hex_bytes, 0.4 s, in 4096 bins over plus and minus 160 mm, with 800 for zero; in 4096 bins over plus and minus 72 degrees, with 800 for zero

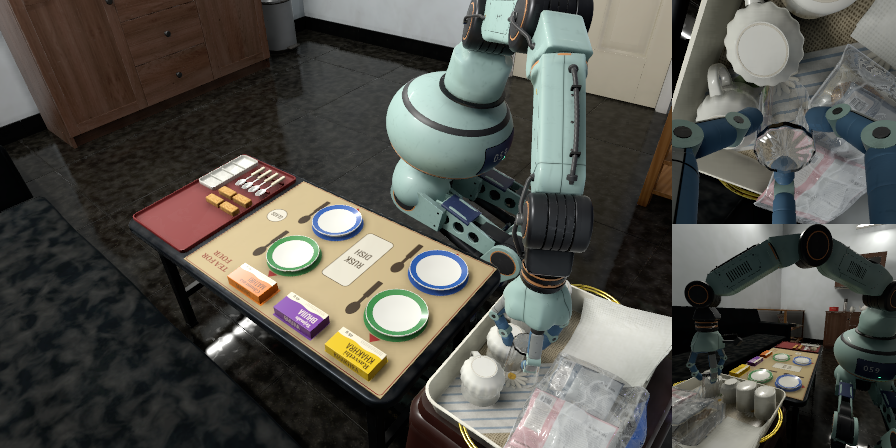R 247 667 505, 0 100 -1, 74 0 -67, 40, tips 0 -27 146, 24 13 146, -25 15 146. Base. Camera 1240, -5 62 79, 100 8 0

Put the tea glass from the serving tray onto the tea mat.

9724FC5679327FD7FCD34800800800800800800800800800800800800
